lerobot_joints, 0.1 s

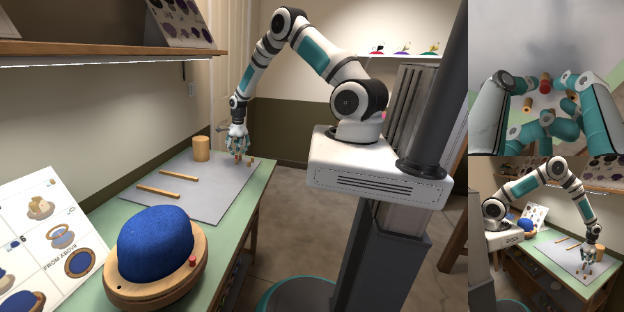R joints 35 49 95 0 36 79, 522 -325 884, 0 0 -100, -41 -91 0, 41, tips 0 -29 147, 28 -9 146, 17 23 147, -17 23 147, 20 7 93. Torso joints 767. Base. Camera 167 740 1349, 30 -86 -40, -94 -34 2
{"j1.pos": 35.2, "j2.pos": 48.5, "j3.pos": 94.9, "j4.pos": 0.2, "j5.pos": 36.4, "j6.pos": 79.2, "grip.pos": 26, "thumb_x.pos": 0.0, "thumb_y.pos": -29.1, "thumb_z.pos": 147.1, "index_x.pos": 27.5, "index_y.pos": -8.9, "index_z.pos": 146.4, "middle_x.pos": 16.9, "middle_y.pos": 22.7, "middle_z.pos": 146.6, "ring_x.pos": -17.2, "ring_y.pos": 23.0, "ring_z.pos": 146.7, "little_x.pos": 20.2, "little_y.pos": 6.8, "little_z.pos": 93.0, "t1.pos": 766.6, "forward.pos": 0.0, "left.pos": 0.0, "turn_left.pos": 0.0}

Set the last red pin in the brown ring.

{"j1.pos": 35.1, "j2.pos": 49.5, "j3.pos": 94.5, "j4.pos": 0.2, "j5.pos": 35.8, "j6.pos": 79.8, "grip.pos": 26, "thumb_x.pos": 0.0, "thumb_y.pos": -29.6, "thumb_z.pos": 146.9, "index_x.pos": 27.6, "index_y.pos": -8.9, "index_z.pos": 146.4, "middle_x.pos": 16.8, "middle_y.pos": 22.7, "middle_z.pos": 146.6, "ring_x.pos": -17.1, "ring_y.pos": 23.0, "ring_z.pos": 146.8, "little_x.pos": 19.9, "little_y.pos": 6.3, "little_z.pos": 93.2, "t1.pos": 766.5, "forward.pos": -0.1, "left.pos": 0.1, "turn_left.pos": 0.0}
